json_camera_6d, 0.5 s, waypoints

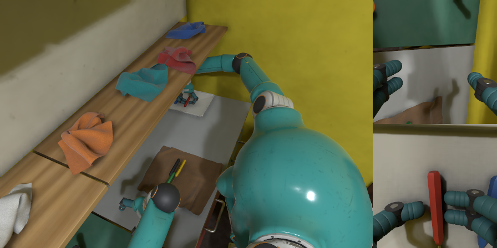R 5 -121 1290, 7 70 71, -94 -20 29, 20, tips 0 -19 129, 12 18 130, -12 18 131. L -167 300 717, -49 50 71, -77 -63 -10, 79, tips 0 49 145, 12 -47 147, -12 -48 147. Base. Camera 1659, -7 -70 -71
{"right": {"position": [0.005, -0.121, 1.290], "rotation": [-0.347, 0.684, -0.641, -0.936, -0.205, 0.288], "gripper": 0.020, "thumb": [0.000, -0.019, 0.129], "index": [0.012, 0.018, 0.130], "middle": [-0.012, 0.018, 0.131]}, "left": {"position": [-0.167, 0.300, 0.717], "rotation": [-0.396, 0.597, -0.698, -0.773, -0.627, -0.096], "gripper": 0.079, "thumb": [0.000, 0.049, 0.145], "index": [0.012, -0.047, 0.147], "middle": [-0.012, -0.048, 0.147]}, "base": [0.000, 0.000, 0.000]}

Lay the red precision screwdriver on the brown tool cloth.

{"right": {"position": [0.005, -0.120, 1.290], "rotation": [-0.346, 0.685, -0.642, -0.936, -0.204, 0.287], "gripper": 0.007, "thumb": [0.000, -0.013, 0.129], "index": [0.012, 0.010, 0.131], "middle": [-0.012, 0.010, 0.131]}, "left": {"position": [-0.167, 0.300, 0.717], "rotation": [-0.398, 0.595, -0.698, -0.773, -0.628, -0.094], "gripper": 0.079, "thumb": [0.000, 0.049, 0.145], "index": [0.012, -0.048, 0.147], "middle": [-0.012, -0.048, 0.147]}, "base": [0.000, 0.000, 0.000]}
